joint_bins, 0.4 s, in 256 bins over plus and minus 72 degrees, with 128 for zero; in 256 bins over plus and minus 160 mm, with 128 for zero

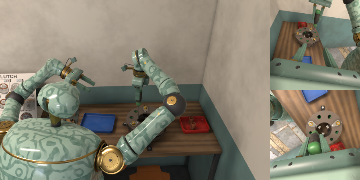R joints 155 43 -110 92 -100 127 -88, 506 -242 270, 0 3 -100, 100 1 0, 29. L joints 96 35 -46 108 -90 78 142, 494 9 285, 0 -91 -42, -100 0 0, 52. Torso joints 169. Base. Camera -515 -482 991, 81 21 -55, 26 -97 2

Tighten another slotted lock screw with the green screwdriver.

125 129 133 130 123 130 212 0 128 128 128 128 128 128 128 121 128 128 128 128
